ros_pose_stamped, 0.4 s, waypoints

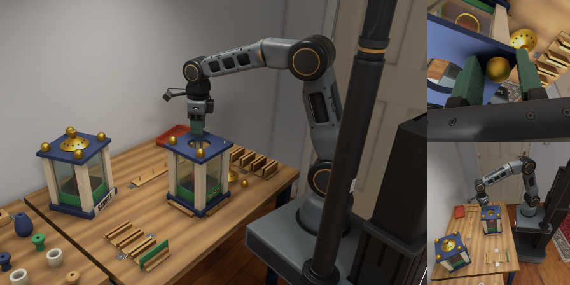R 461 162 999, 0 1 -100, 73 -68 -1, 40. Base. Camera -392 776 1516, 69 -55 -48, -61 -79 2
pose: {position: {x: 0.4605, y: 0.1617, z: 0.9992}, orientation: {x: -0.917, y: -0.399, z: -0.001, w: 0.004}}
gripper: {position: 0.0401}
base: {forward: 0.0000, left: 0.0000, turn_left: 0.000}

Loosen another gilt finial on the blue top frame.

pose: {position: {x: 0.4606, y: 0.1618, z: 0.9984}, orientation: {x: -0.917, y: -0.399, z: -0.001, w: 0.004}}
gripper: {position: 0.0002}
base: {forward: 0.0001, left: 0.0000, turn_left: 0.000}
